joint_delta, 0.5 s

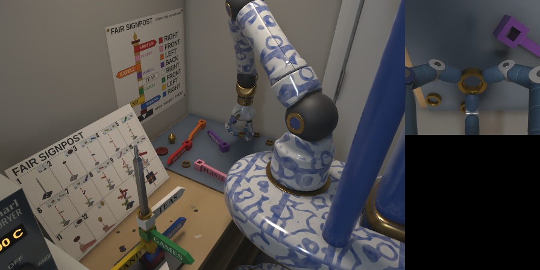R joints 25 48 -27 113 44 30 -52, 345 -308 72, 0 0 -100, 85 -52 0, 27, tips 0 -22 131, 18 10 131, -18 10 131. Torso joints 572. Base. Camera -29 622 715, 43 -72 -54, -86 -52 1

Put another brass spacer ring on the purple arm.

R358527432480563546842485t500504498i493497496m507497496
